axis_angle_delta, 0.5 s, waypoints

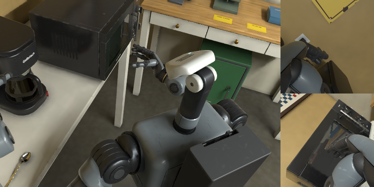R 487 -60 191, 50 86 9, 86 -50 0, 96, tips 17 -13 122, 29 106 124, 6 107 125, -18 107 121. L 340 472 370, 86 -51 0, -51 -86 4, 96, tips 17 13 122, 29 -106 124, 6 -107 125, -18 -107 121. Camera -300 401 877, 59 -39 -70, -45 -89 11

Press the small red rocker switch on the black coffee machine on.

right gripper: 6.8; thumb: 6.1 7.2 -2.1; index: 0.4 3.2 -2.1; middle: 0.0 3.0 -1.0; ring: -0.2 2.0 -1.0
